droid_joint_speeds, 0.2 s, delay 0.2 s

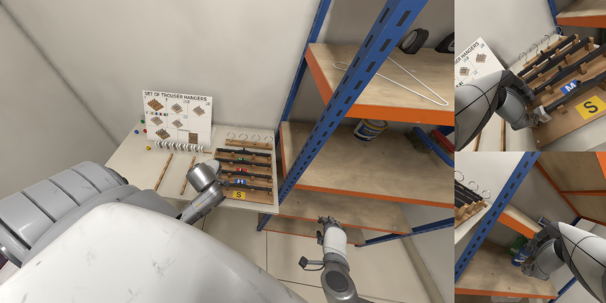R joints 42 53 -115 118 -44 -85 127, 447 -188 922, 49 5 -87, 87 7 49, 26, tips 15 30 134, 25 71 135, 6 72 136, -11 72 131. L joints -18 15 -23 134 -20 -85 46, 394 282 948, 4 -1 -100, -90 -43 -3, 32, tips 15 -27 134, 26 -75 136, 7 -74 136, -11 -44 68. Torso joints 900. Base. Head 33 51. Camera 116 40 1593, 53 34 -78, 55 -84 0

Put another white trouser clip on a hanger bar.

[-0.01, 0.00, 0.00, -0.01, -0.01, 0.00, 0.01, 0.75, 0.000, 0.000, 0.000, 0.000, 0.000, 0.000, 0.000, 0.000, 0.000, 0.000, 0.000, 0.000, 0.21, 0.27, 0.40, -0.26, 0.49, 0.12, -0.08, 0.69, 0.000, 0.000, 0.000, 0.000, 0.000, 0.000, 0.000, 0.000, 0.000, 0.000, 0.000, 0.000, 0.004, 0.000, 0.000, 0.00, 0.00, 0.00]
